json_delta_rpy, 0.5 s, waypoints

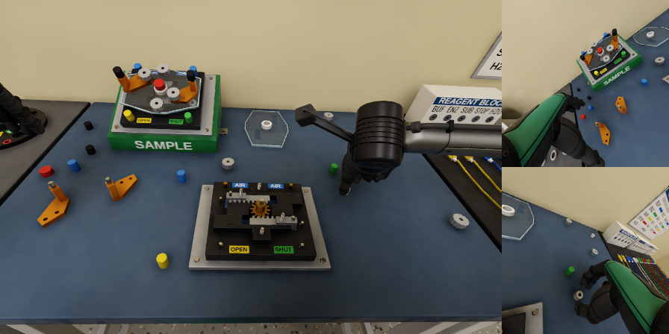R 443 -320 31, 5 -5 -100, 60 -80 7, 30, tips 15 24 124, 24 69 125, 6 69 125, -10 40 66, -22 39 59. L 497 205 154, 0 0 -100, -99 17 0, 96, tips 15 12 123, 21 -106 124, 4 -106 125, -13 -107 122, -28 -104 102. Base. Head -16 32. Camera 176 -24 379, 69 -23 -69, -26 -96 6

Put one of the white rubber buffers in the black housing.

{"right": {"position": {"x": -0.3, "y": -0.3, "z": -13.8}, "rotation": {"roll": 0.2, "pitch": -0.1, "yaw": -0.2}, "grip": 0.10, "thumb": {"thumb_x": 0.0, "thumb_y": 9.5, "thumb_z": 0.1}, "index": {"index_x": -0.3, "index_y": -9.7, "index_z": 0.3}, "middle": {"middle_x": 0.0, "middle_y": -11.3, "middle_z": 0.1}, "ring": {"ring_x": 0.0, "ring_y": 0.0, "ring_z": 0.2}, "little": {"little_x": 0.3, "little_y": 0.3, "little_z": -0.2}}, "left": {"position": {"x": 0.0, "y": 0.2, "z": 0.1}, "thumb": {"thumb_x": 0.0, "thumb_y": -0.1, "thumb_z": 0.0}, "middle": {"middle_x": 0.0, "middle_y": -0.5, "middle_z": -0.1}}, "base": {"forward": 0.1, "left": -0.2, "turn_left": 0.0}, "head": {"pan": -0.2, "tilt": -0.1}}
